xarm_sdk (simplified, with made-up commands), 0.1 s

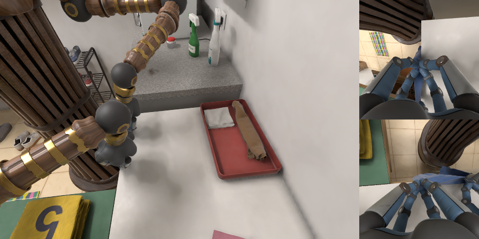R 481 -240 870, -35 1 -94, 34 93 -11, 0, tips 0 -7 181, 11 1 183, -2 12 182, -12 3 180. L 410 -81 861, -30 -4 -95, 34 93 -15, 5, tips 0 14 174, 12 -1 174, -1 -11 174, -10 3 173. Base. Camera 834 -444 1419, -26 62 -74, 94 33 -5
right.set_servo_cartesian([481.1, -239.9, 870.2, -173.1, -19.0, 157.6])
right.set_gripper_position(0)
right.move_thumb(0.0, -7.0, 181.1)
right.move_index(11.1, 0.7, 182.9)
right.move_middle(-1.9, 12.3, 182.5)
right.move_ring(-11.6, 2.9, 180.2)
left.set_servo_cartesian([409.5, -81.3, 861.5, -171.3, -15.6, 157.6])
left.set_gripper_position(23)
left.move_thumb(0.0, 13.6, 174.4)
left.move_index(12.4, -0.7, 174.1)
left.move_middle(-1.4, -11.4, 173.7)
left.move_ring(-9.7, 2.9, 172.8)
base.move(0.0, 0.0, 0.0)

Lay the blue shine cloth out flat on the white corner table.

right.set_servo_cartesian([485.0, -238.8, 869.0, -171.8, -20.0, 157.1])
right.move_thumb(0.0, 18.2, 165.5)
right.move_index(-25.9, -0.3, 157.0)
right.move_middle(-0.3, -25.1, 155.8)
right.move_ring(21.3, -0.5, 157.6)
left.set_servo_cartesian([414.1, -79.1, 860.5, -170.0, -16.6, 157.2])
left.set_gripper_position(0)
left.move_thumb(0.0, 2.7, 167.4)
left.move_index(-5.9, 0.3, 161.4)
left.move_middle(-0.1, 6.2, 161.8)
left.move_ring(5.1, -0.1, 161.9)
